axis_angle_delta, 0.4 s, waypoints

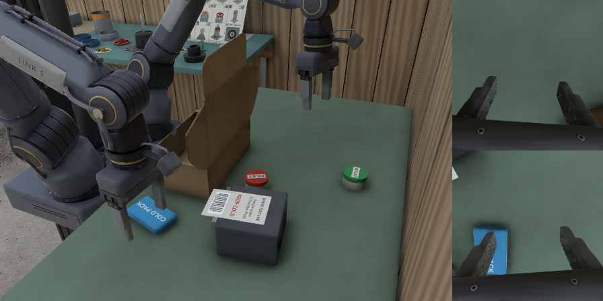R 376 -293 90, 0 0 -100, -11 -99 0, 76. L 564 175 137, 8 -7 -99, -35 -94 4, 72. Base. Camera 719 -659 525, -37 76 -54, 91 41 -4

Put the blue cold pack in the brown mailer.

right position: -5.5 8.0 -3.2; rotation: -0.02 -0.02 -1.00 9.1
left position: 7.0 -6.2 -4.2; rotation: -0.15 -0.28 -0.95 25.3
